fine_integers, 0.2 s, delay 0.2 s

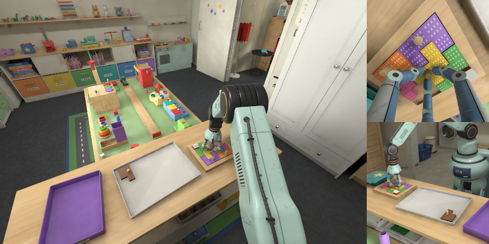R 485 -306 48, 1 0 -100, 96 29 1, 21, tips 0 -18 146, 16 9 146, -16 9 146. Base. Camera 44 164 750, 66 -42 -63, -54 -84 0
48537,-30610,4820,18633,25223,65,2062,0,-1823,14611,1612,928,14630,-1588,866,14635,0,0,0

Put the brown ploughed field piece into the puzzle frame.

48539,-30612,5622,18632,25222,65,2221,0,-1883,14614,1646,927,14649,-1664,952,14639,-6,3,0
